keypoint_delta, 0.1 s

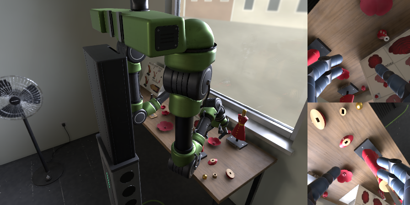R 335 711 852, -10 98 17, -99 -12 9, 62, tips 0 -40 146, 12 39 146, -12 39 146. L 207 705 1163, 17 99 -4, 20 0 98, 55, tips 0 37 145, 12 -35 147, -12 -35 147. Base. Camera 1737, -1 49 87, 100 2 0

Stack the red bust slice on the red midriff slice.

R511521476501503487513491552t500500500i500500501m500500501 L500500500501500504499500495t500500500i500500500m500500500 B500500500
